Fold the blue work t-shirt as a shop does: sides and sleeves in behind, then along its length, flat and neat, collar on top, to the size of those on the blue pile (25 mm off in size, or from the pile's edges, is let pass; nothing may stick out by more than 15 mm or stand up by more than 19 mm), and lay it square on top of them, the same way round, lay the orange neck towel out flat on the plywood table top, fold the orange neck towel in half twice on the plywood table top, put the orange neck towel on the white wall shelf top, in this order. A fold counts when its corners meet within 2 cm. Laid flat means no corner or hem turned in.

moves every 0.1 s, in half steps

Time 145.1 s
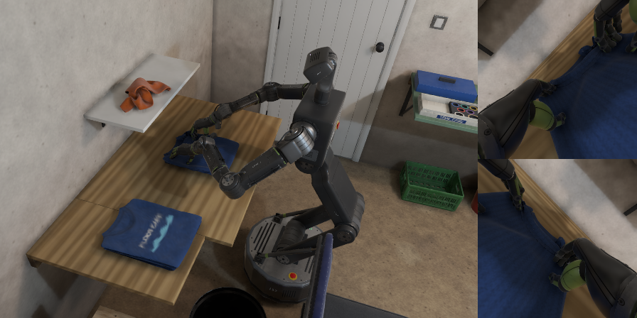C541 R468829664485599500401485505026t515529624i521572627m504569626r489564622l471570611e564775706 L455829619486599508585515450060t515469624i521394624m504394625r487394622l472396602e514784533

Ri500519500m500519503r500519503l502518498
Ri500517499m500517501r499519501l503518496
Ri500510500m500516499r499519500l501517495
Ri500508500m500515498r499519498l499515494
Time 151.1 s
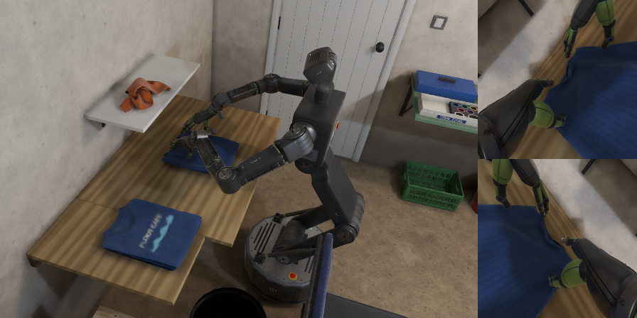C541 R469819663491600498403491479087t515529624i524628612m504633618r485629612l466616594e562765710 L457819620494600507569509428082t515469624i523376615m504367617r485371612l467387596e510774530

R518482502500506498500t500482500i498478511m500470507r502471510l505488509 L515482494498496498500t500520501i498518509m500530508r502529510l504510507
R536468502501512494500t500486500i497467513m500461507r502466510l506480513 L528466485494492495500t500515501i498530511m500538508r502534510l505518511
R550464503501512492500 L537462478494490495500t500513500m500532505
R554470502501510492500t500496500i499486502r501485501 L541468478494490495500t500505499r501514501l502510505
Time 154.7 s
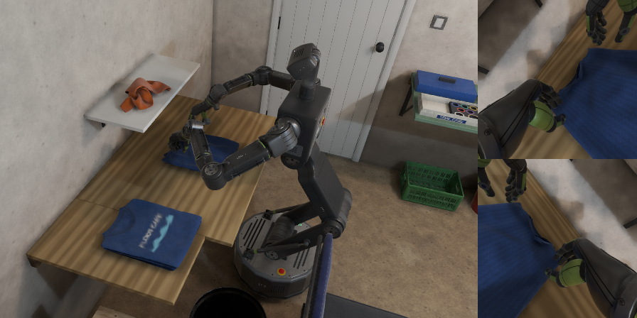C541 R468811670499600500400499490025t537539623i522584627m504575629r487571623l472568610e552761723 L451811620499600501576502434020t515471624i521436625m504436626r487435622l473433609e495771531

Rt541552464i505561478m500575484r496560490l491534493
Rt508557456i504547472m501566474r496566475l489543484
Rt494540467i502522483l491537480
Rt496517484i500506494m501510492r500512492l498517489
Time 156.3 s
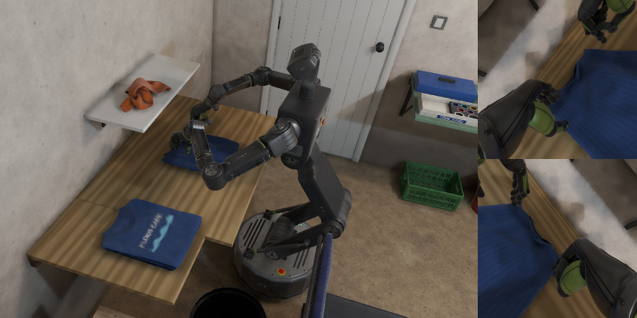C541 R466811669498600500401498490000t522544580i517547624m506544574r490540566l478539560e552761722 L454811620499600501572502431059t515490625i521415626m504417625r487416622l472413610e496771531

R482504484499496506500t499500500 L539502508500522500500t500527498i500474499m500473500r500474500l501482495
R476504479499494506500 L547502511500528500500t500516498i500486498m500481499r500483499l500486493
R470506477499494508500 L555504512500532500500
R469508472497494508500 L559504512500534500500
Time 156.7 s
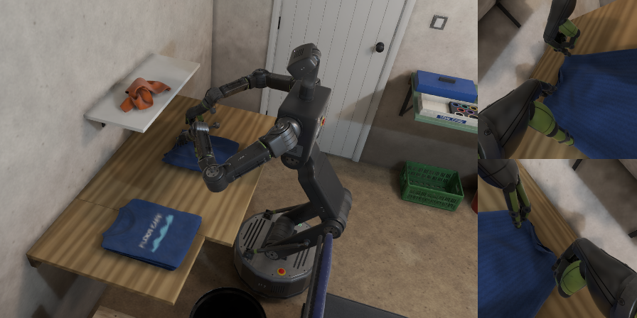C541 R460813665493600499401493485000t521544580i517547624m506544575r490540566l478539560e548763718 L464812623499600501555502417096t515512623i521395624m504394625r487394622l472396602e497771528

R469508474497494508500 L561504515500536500500l500499500
R469508474499494508500 L561504515500536500500l501501501
R467508474499494510500 L563506513500538498500l501500500
R467508474497494510500 L563506513500538498500
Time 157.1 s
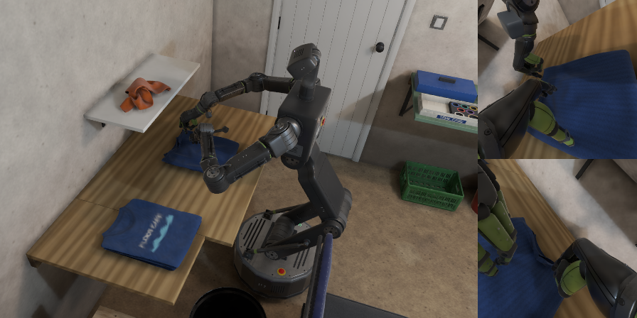C541 R452815659488599497403487481000t521544580i517547624m506544575r490540566l478539560e544766712 L477814625499600501530501405096t515512623i521395624m504394625r487394622l473397603e498771527

R469508474497494508500 L561504515500536500500l500499500
R469508474499494508500 L563504515500536500500
R469508474499492508500 L563506515500536498500
R469508474499492508500 L561506515500536498500
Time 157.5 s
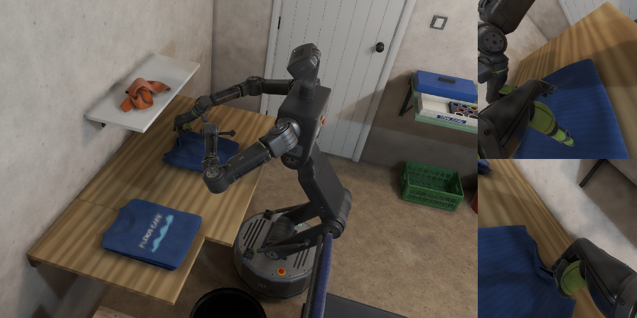C541 R444817653483598495405482476000t521544580i517547624m506544575r490540566l478539560e540768705 L490815628500600501503501400096t515512623i521395624m504394625r487394622l472396602e498772528

R468508476497494510500e480502466 L559504514502534500500
R472506479497496508500 L553502514500530500500
R478504481499496506500 L547502511500526500500
R483504486499496506500 L535502508500522500500
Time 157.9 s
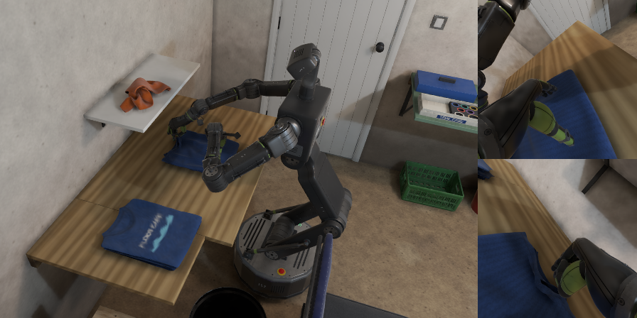C541 R438819648478597493407477473000t521544580i517547624m506544575r490540566l478539560e536768699 L501816630500600502481502402096t515512623i521395624m504394625r487394622l472396602e497774532

R489502491 L528502505500516498500
R494498495 L516500504500508500500
R500496496500498502500
L504498502
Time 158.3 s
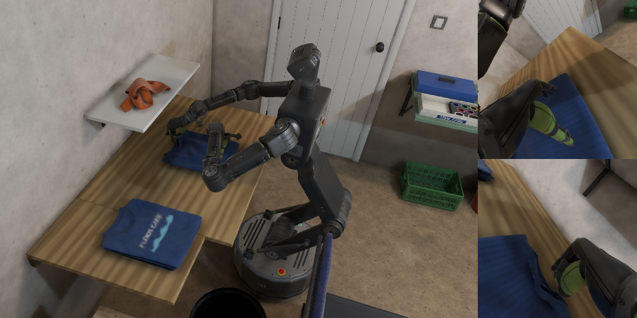C541 R436819647477597493407476471000t521544580i517547624m506544575r490540566l478539560e536769696 L503817631500600502476502403096t515512623i521395624m504394625r487394622l472396602e496775533

R504498502
hold
hold
R502510502501502494500 L504506500
R502522502503502490500 L506516499
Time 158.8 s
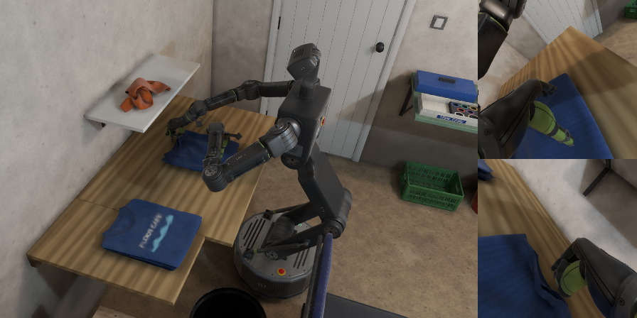C541 R436820647478597493407477472000t521544580i517547624m506544575r490540566l478539560e535769695 L503817631500600502476502403096t515512623i521395624m504394625r487394622l472396602e497775533

R504530498504500486500 L506524499498502500500
R504532498504500484500 L506526501
R504532502506500487500 L506524501
R504526502505500489500 L506520501
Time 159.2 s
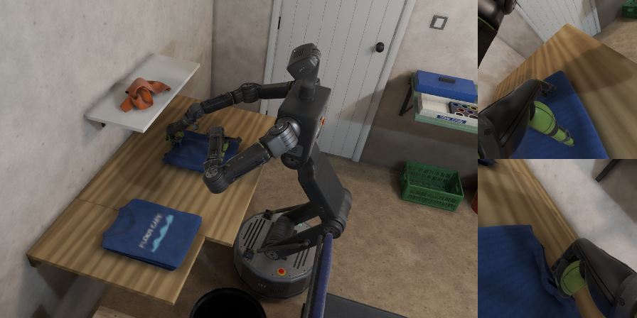C541 R436828647489599497405488472000t521544580i517547624m506544575r490540566l478539560e533769689 L504823631501600501475501403096t515512623i521395624m504394625r487394622l472396602e498777533

R504512500
R504502500500500498500 L504502500
R504498502
hold
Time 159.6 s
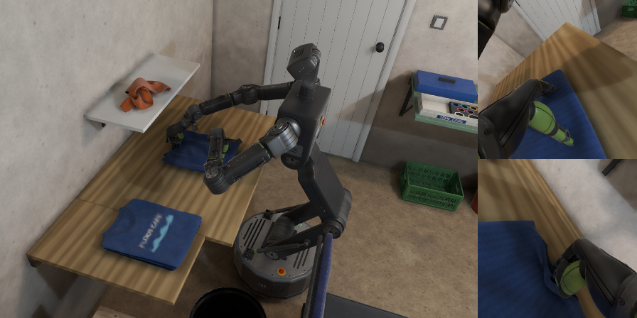C541 R437830647492600498405492471000t521544580i517547624m506544575r490540566l478539560e532770687 L505825631501600501475501403096t515512623i521395624m504394625r487394622l472396602e498778533

hold
R502498500
R504502500
R504504500
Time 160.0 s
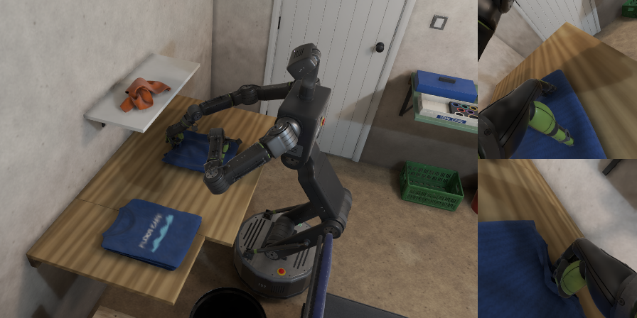C541 R437831647492600498405492471000t521544580i517547624m506544575r490540566l478539560e532770686 L504825631501600501475501403096t515512623i521395624m504394625r487394622l472396602e498778533

R504502500
R504502500
R504502500
R502502500
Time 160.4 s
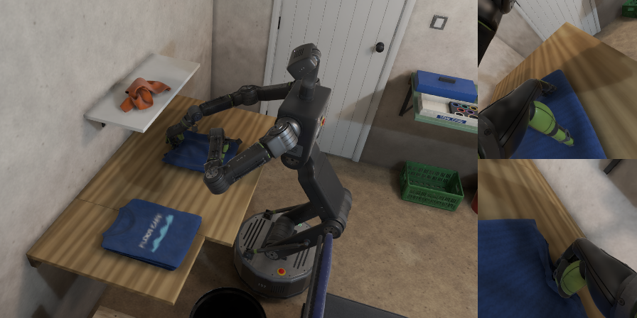C541 R437831647492600498405491471000t521544580i517547624m506544575r490540566l478539560e533771686 L505825631501600501475501403096t515512623i521395624m504394625r487394622l472396602e498778533

R504504500
R504504500
R502498500i500502501
R504498500
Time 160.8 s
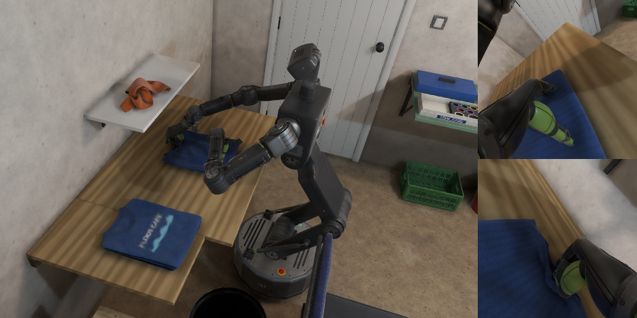C541 R436831647492600498405491471000t521544580i518547624m506544575r490540566l478539560e532771685 L505825631501600501475501403096t515512623i521395624m504394625r487394622l472396602e498778533

R504498500i499503501
hold
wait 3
L502500500
L502502500
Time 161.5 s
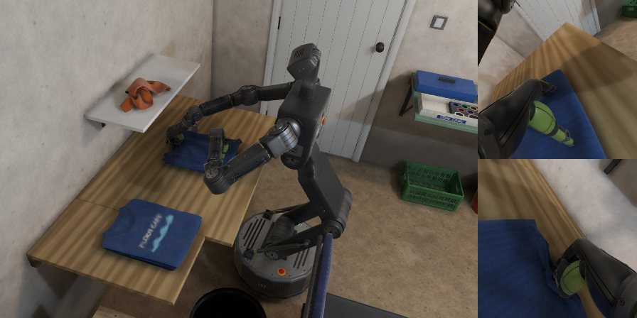C541 R437831647492600498405491471000t521544580i517548625m506544575r490540566l478539560e533771686 L505825631501600501475501403096t515512623i521395624m504394625r487394622l472396602e498778533

L502504500
L502504502
L502502502
L502502500
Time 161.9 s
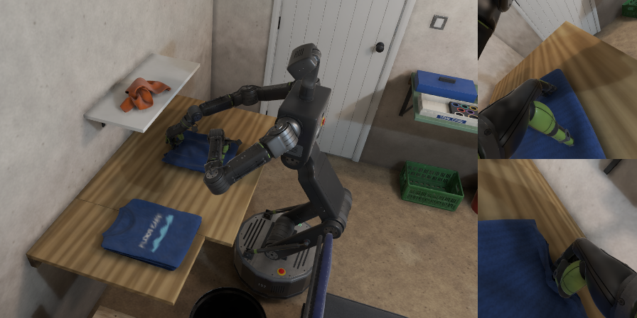C541 R437831647492600498405491471000t521544580i517548625m506544575r490540566l478539560e533771686 L504826631501600501475501403096t515512623i521395624m504394625r487394622l472396602e498778533

L502504500
hold
L504502502
L504504502
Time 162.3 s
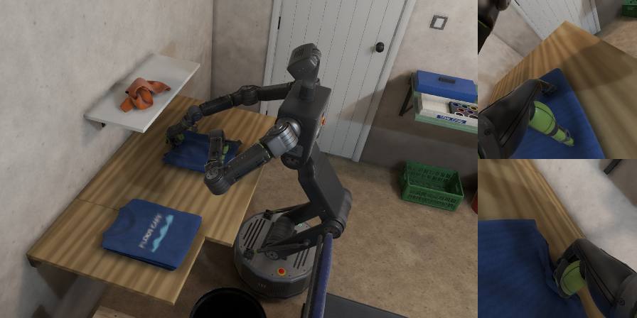C541 R437831647492600498405491471000t521544580i517548625m506544575r490540566l478539560e533771686 L505827631501600501475501403096t515512623i521395624m504394625r487394622l472396602e499779533

L502504500
L502504500
L502504500
hold
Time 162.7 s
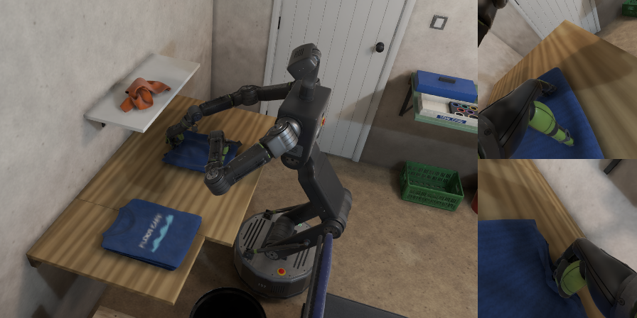C541 R437831647492600498405491471000t521544580i517548625m506544575r490540566l478539560e533771686 L505828631501600501475501403096t515512623i521395624m504394625r487394622l472396602e499779533

L502502500
L502504500
hold
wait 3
L502500502
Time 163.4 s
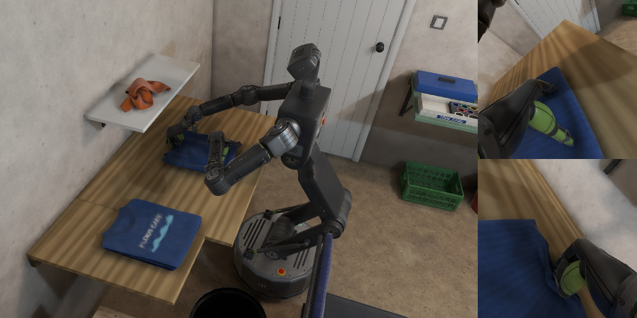C541 R437831647492600498405491471000t521544580i517548625m506544575r490540566l478539560e533771686 L505829631501600501475501403096t515512623i521394624m504394625r487394622l472396602e499780533

R504500502
hold
R504502502 L502500500
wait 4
Ri500501500 L506498501
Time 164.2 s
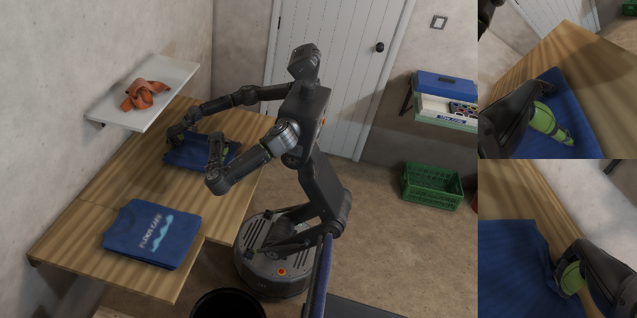C541 R437831647492600497405491471000t521544580i517548625m506544575r490540566l478539560e533771686 L505829631501600501475501403096t515512623i521394624m504393625r487394622l472396602e499780533

L510498499
L512500499
L512500499
R504502500i500499500 L514498498
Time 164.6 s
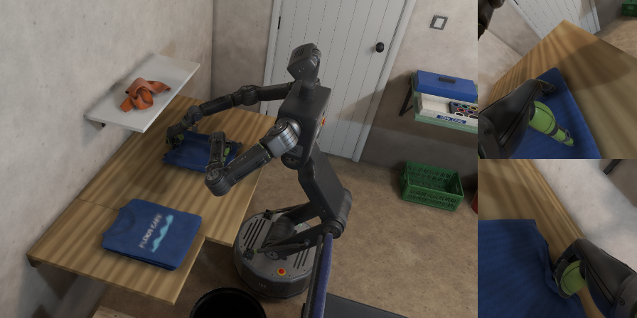C541 R437831647492600497405491471000t521544580i517549624m506544575r490540566l478539560e533771686 L506829630500600501475501403096t515512623i521394624m504394625r487394622l472396602e500780532

L514498498
Ri500498500 L512498499
Ri500501500 L512498499
L512500497
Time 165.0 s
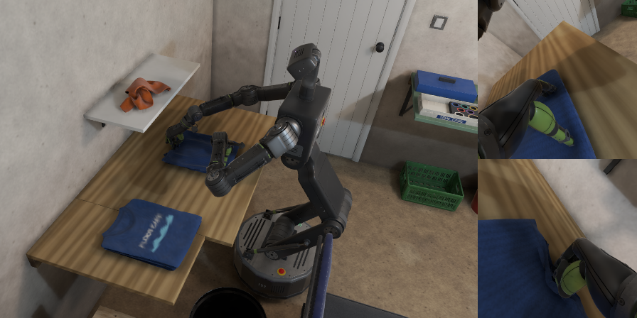C541 R436832647492600498405491471000t521544580i517546624m506544575r490540566l478539560e533771686 L508829630500600501475501403096t515512623i521394624m504394625r487394622l472396602e500780532

L512500497
L512498499t501499500
L512498499i500499500
Ri499503501 L512498499
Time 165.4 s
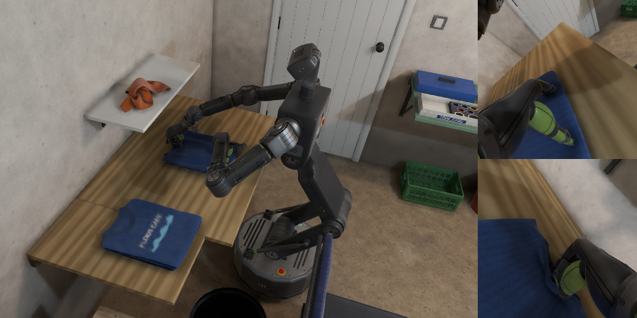C541 R437832647492600498405491471000t521544580i518546624m506544575r490540566l478539560e533771686 L510829629500600501475501403096t515512623i521394624m504394625r487394622l472396602e500781531

Ri499504501 L512498499m501500501
L508500499
Ri499504501 L504500500
Li500501500m500501500
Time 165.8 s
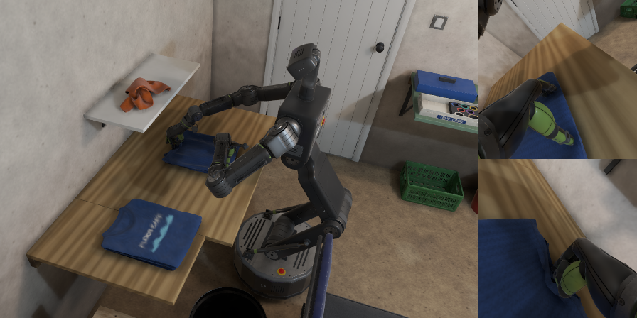C541 R437832647492600498405491471000t521544580i517546624m506544575r490540566l478539560e533771686 L512829629501600501475501403096t515512623i521394624m504393626r487394622l472396602e501781531

Ri499505502
hold
hold
hold
Ri499502501
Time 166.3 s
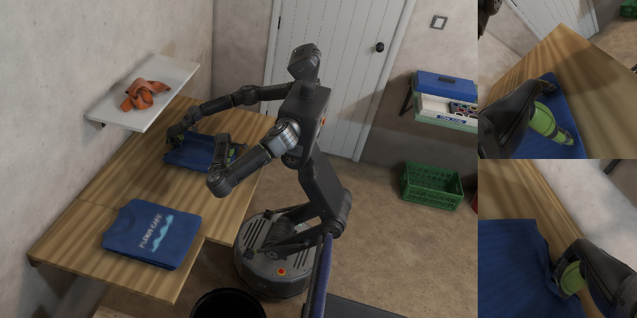C541 R437831647492600498405491471000t521544580i517548624m506544575r490540566l478539560e533771686 L512829629500600501475501403096t515512623i521395624m504394626r487394622l472396602e501781531

hold
Ri499503501 Lt501498499m500500499
Ri499504501 Lt501497500
Lt501497500
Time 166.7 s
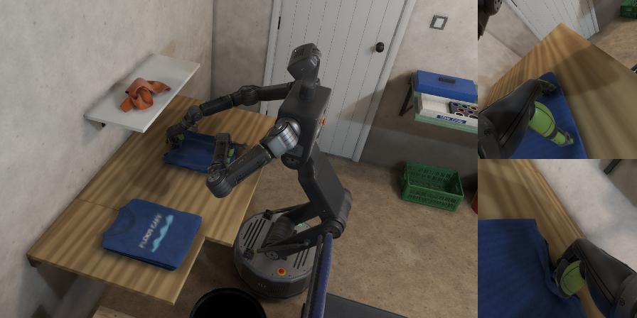C541 R437831647492600498405491471000t521544580i517547624m506544575r490540566l478539560e533771686 L512829629500600501475501403096t516510622i521394624m504394625r487394622l472396602e501781531

Lt500497501
Ri499505502
Lt500499500
Lt500499500
Ri499503501 Lm501500501
